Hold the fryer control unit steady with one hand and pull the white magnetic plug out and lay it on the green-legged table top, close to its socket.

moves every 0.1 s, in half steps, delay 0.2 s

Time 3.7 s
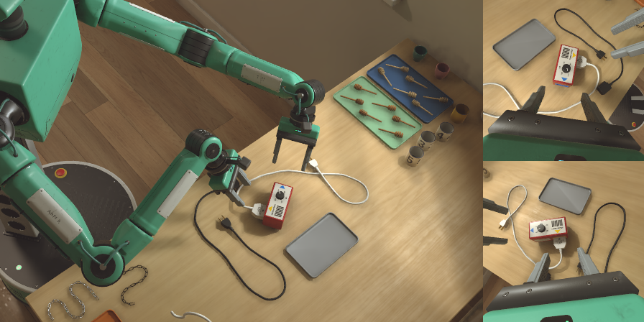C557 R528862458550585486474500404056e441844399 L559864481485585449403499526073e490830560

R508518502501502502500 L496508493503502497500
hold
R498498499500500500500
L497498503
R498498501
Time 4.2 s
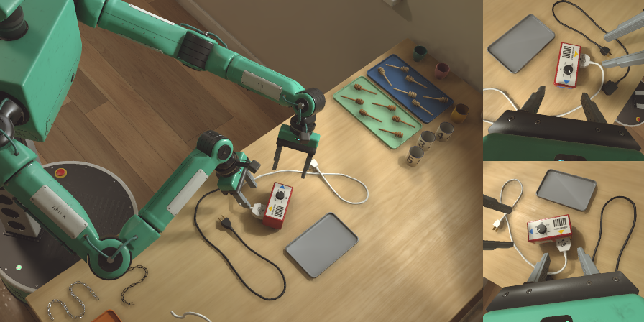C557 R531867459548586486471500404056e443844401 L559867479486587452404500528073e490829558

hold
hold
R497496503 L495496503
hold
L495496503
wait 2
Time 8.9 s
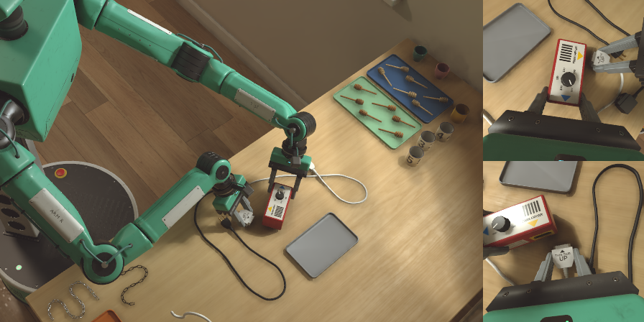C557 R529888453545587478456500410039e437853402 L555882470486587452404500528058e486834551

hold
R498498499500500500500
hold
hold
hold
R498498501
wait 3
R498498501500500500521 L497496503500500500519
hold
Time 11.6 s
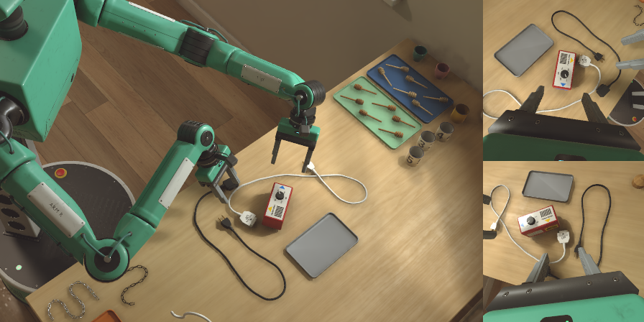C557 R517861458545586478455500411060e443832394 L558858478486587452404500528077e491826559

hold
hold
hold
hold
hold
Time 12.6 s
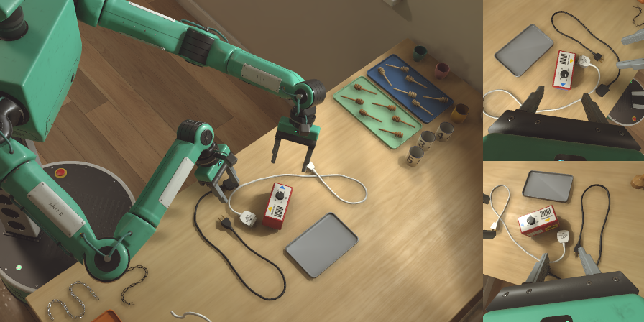C557 R517861458545587478455500411060e444831394 L558857478486586452404500528077e491826559

hold
hold
hold
hold
hold
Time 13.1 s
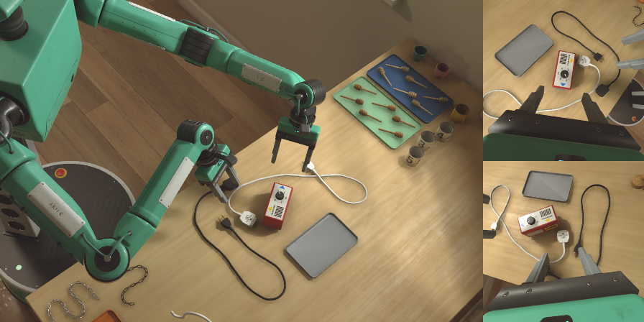C557 R517861458545587478455500411060e444831394 L558857478486586452404500528077e491826559

done
